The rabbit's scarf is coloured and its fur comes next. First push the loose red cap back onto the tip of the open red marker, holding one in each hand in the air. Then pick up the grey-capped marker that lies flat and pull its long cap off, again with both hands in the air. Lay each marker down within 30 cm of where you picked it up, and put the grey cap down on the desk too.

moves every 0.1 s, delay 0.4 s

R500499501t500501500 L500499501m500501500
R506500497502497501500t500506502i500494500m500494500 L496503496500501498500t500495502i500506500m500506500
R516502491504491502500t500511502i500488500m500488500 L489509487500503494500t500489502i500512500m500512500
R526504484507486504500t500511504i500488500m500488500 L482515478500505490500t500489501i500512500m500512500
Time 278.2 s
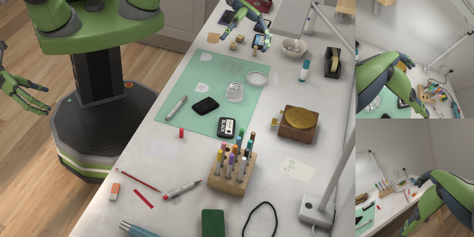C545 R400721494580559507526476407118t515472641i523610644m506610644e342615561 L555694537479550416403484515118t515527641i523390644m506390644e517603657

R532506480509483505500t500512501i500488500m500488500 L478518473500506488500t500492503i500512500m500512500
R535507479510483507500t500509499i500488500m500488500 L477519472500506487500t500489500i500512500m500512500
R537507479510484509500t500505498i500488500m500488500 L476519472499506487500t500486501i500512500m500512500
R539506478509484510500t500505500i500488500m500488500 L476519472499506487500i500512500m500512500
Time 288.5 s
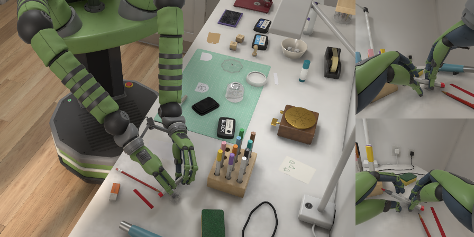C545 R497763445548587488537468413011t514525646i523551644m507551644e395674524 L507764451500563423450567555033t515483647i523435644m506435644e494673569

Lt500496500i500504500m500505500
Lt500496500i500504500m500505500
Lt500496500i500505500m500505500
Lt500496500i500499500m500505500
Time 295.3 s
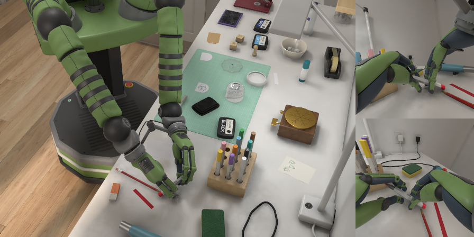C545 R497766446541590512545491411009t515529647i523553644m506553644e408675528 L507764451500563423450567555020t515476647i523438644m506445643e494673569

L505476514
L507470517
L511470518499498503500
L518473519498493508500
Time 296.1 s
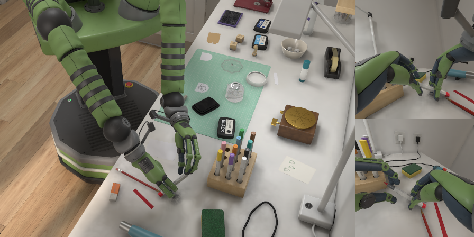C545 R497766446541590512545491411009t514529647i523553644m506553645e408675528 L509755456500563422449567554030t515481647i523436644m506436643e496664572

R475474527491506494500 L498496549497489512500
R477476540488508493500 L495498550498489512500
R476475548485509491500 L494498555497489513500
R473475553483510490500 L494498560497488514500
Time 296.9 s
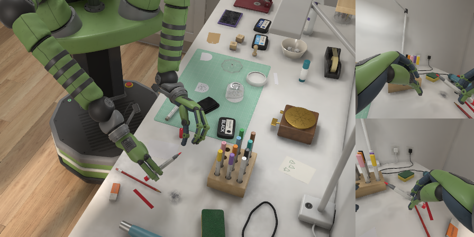C545 R485755455549587495535475410009t514529647i523553644m506553644e384661524 L512749482502557418421551534030t515481647i523436644m506436643e501649579

R475497535488507491500 L495528543496486517500
R486499519 L497538526497487515500
Ri497487494m499488493 L499533512498491511500
L499519505
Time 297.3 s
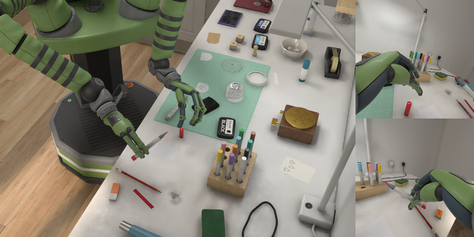C545 R474750470557577472520453414009t514529647i523553644m506553644e362664522 L510749502504555416410538520030t515481647i523436644m506436643e504644583

hold
hold
L500500501
hold
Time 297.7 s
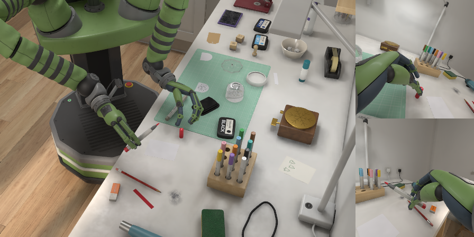C545 R470749476561571463513446417009t514529647i523553644m506553644e356667522 L509759510507553415403524507030t515481647i523436644m506436643e506650581

hold
hold
R501500501
L501499501
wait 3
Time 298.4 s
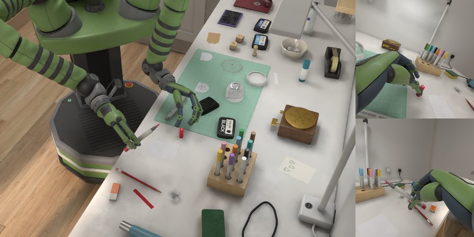C545 R469749476561571463513446417009t515529647i522553644m505552644e356668522 L509760511507553415403523506030t515481647i523436644m506436643e507651580

L498505496
L496511491
L494516487
L493516486
L493514487
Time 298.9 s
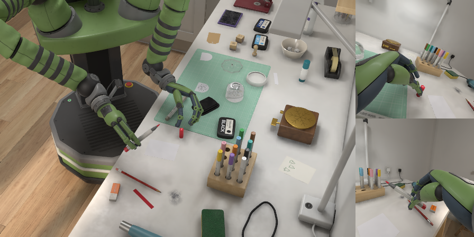C545 R470749476561571463513446417009t515529647i522553644m505552644e356668522 L509760511507553415403523506030t515481647i523436644m506436643e507651580

Rt501520498i498487495 L493511488
L495508491
hold
hold
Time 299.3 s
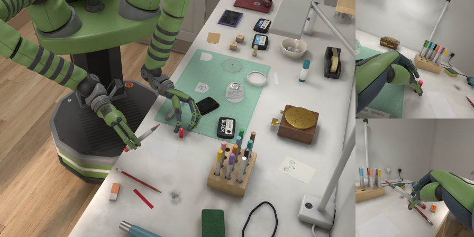C545 R470749476561571463513446417009t515529647i522553644m505552644e356668522 L507764507507553415403523507030t515481647i523436644m506436643e505656578

hold
hold
Lt500497500i500503500m500502500
Lt500495500i500505500m500504501
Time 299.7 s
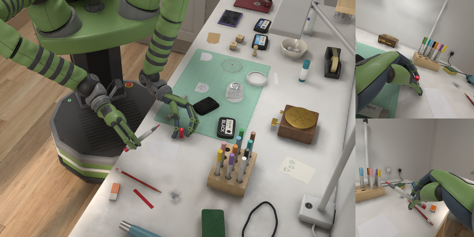C545 R470749476561571463513446417009t514529647i522553645m505553644e356668522 L506767504507553415403523506030t515481647i523436644m506436643e504659576

Lt500495500i500506500
Lt500495500i500506500m500505500
Lt500495500i500506500m500506500
Lt500495500i500506500m500506500
Lt500496500i500506500m500505500
Lt500499500i500502499m500501499
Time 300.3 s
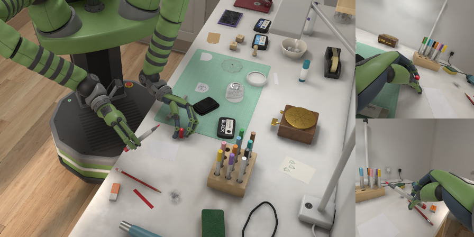C545 R470749476561571463513446417009t514529647i522553645m505553644e356668522 L506767504507553415403523507022t515477647i523441644m506439644e504659575

Lt501491500i499505497m500503498
Lt501482499i498509495m500505497
Lt501477498i497513494m500507496
hold
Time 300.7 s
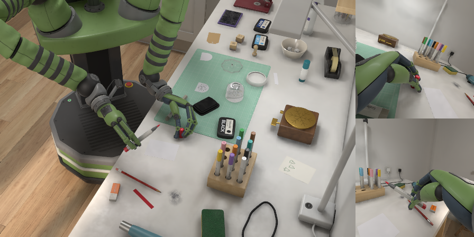C545 R470749476561571463513446417009t514529647i522553645m505553644e356668522 L506767504507553415403523506012t515473647i524447645m506445645e504659576

Rt500519498 Lt502479498i497514495m500510496
hold
Lt503481498
hold
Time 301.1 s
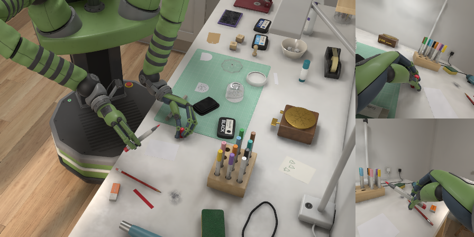C545 R470749476561571463513446417009t514529647i522553645m505553644e356668522 L506767504507553415403523507008t514469647i523448643m506445644e504659575

hold
L501485501500499500500
L501472501500498501500
L502461503500494505500
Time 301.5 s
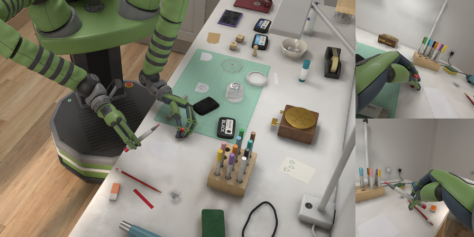C545 R470749476561571463513446417009t513529647i522553644m505553644e356668522 L506767504507553415403523506006t514468647i523449644m506445645e504659576

L503459504501490510500
L504465506501487515500
L505470506502485517500
L506475506502484519500
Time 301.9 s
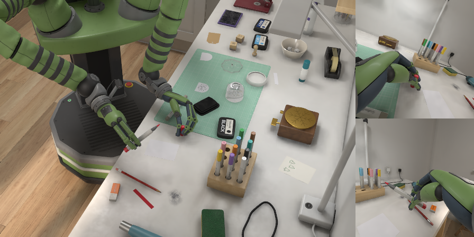C545 R470749476561571463513446417009t513529647i522553644m505553644e356668522 L506763504508553415403523505007t514468647i523449644m506445645e504657576

R501499502 L505477506502483519500
R503498505499500501500 L506478506502483519500t504481498m499511494
R505497510 L506479506502483518500
R507497513498499501500 L506479506502483518500
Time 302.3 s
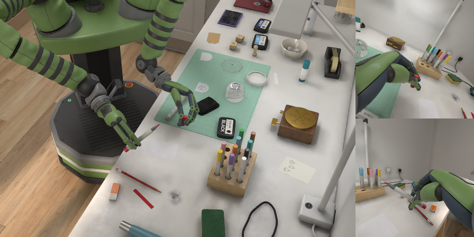C545 R470749476561571463513446417009t513529647i522553644m505553644e356668522 L507752505511555417401509492007t514468647i523449644m506445645e507646583

R509496515 L505479506502484518500
R509497515498498501500 L505478506502484519500
R509497516 L506479506502483519500
R509497516 L506478506502483519500
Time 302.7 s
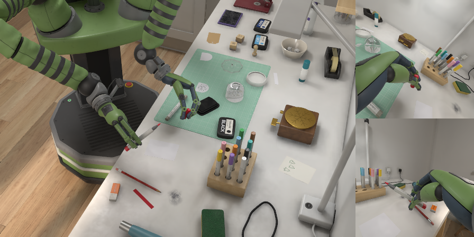C545 R470749478560571463513446417009t513529647i522553644m505553644e356668522 L509746507514559420404489475007t515468647i523449644m506445644e510639589

R509496516499499501500e507501499 L506479506502483519500
R510496516499498501500 L506479506502484518500
R509496516498498501500 L506479506502484518500
R509497516 L506478506502484518500
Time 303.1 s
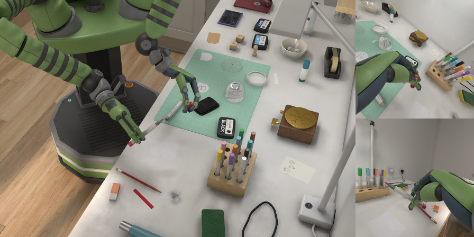C545 R473748482560571463515444418009t513529647i522553644m505553644e359667521 L511740509516563424414472458007t515468647i523449644m506445644e514633595

R509497516498499501500 L506478506502483519500
R509497515499499501500 L506478506502483519500
R509497516499499501500 L504480505502483519500
R509497516499498501500 L500485503502484519500
